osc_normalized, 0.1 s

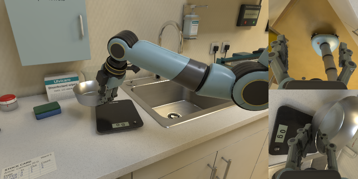R 620 -285 108, 45 -22 -86, 76 -41 50, 5. L 614 241 194, 0 0 -100, 0 -100 0, 104. Camera 346 181 376, 29 -87 -40, -95 -32 0

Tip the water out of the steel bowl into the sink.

[-0.083, -0.133, -0.012, 0.004, 0.004, -0.124, 1.00, 0.000, 0.000, 0.000, 0.000, 0.000, 0.000, -1.00]
